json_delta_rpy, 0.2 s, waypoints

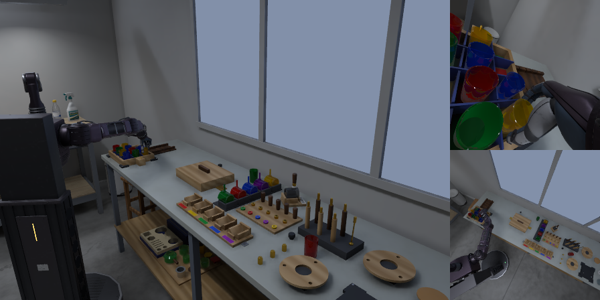R 684 -321 70, 0 0 -100, 98 -19 0, 59, tips 13 2 105, 20 74 106, 6 73 106, -9 35 48, -18 34 44. Base. Camera -1416 -778 732, 95 -4 -31, -5 -100 -2

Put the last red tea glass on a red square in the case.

{"arm": {"position": {"x": -0.1, "y": 0.0, "z": 0.6}, "thumb": {"thumb_x": 0.0, "thumb_y": 1.6, "thumb_z": 0.0}, "index": {"index_x": 0.0, "index_y": 1.0, "index_z": 0.0}, "middle": {"middle_x": -0.1, "middle_y": 2.9, "middle_z": -0.1}, "ring": {"ring_x": 0.5, "ring_y": -1.5, "ring_z": 3.9}, "little": {"little_x": -0.1, "little_y": -0.5, "little_z": 3.2}}, "base": {"forward": 0.0, "left": 0.1, "turn_left": 0.0}}
